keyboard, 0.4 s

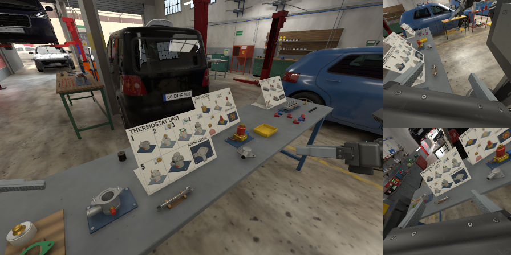R 312 250 334, -68 38 63, 73 36 58, 110. L -281 261 150, 85 36 39, 25 38 -89, 110. Base. Head -13 29. Camera 1461, 0 48 88, 100 0 0

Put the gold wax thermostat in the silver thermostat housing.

R> s1 L> d1 B 0 0 7.1
